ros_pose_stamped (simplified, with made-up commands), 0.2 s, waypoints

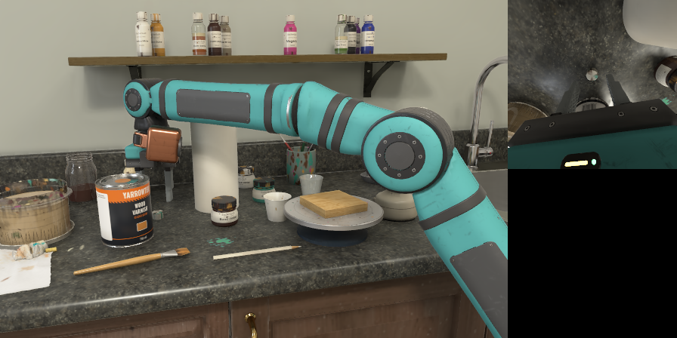R 766 550 55, 0 0 -100, -41 -91 0, 50. Camera -156 655 337, 91 -34 -24, -36 -93 -2
pose: {position: {x: 0.7656, y: 0.5500, z: 0.0549}, orientation: {x: 0.978, y: -0.209, z: 0.000, w: 0.001}}
gripper: {position: 0.0503}

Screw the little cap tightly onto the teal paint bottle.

pose: {position: {x: 0.7652, y: 0.5498, z: 0.0541}, orientation: {x: 0.979, y: -0.202, z: 0.000, w: 0.001}}
